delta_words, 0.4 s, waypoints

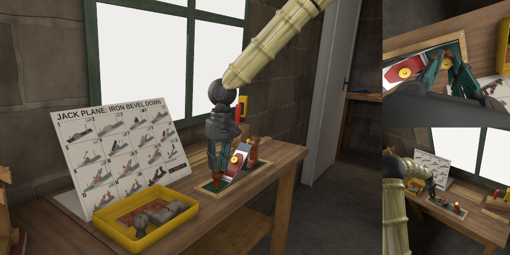R 96 341 837, 0 100 -1, -95 -1 -31, 21. Base. Camera 426, 1 26 97, 100 -3 0

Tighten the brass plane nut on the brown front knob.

R down 1 cw 49 close 12 B500500500
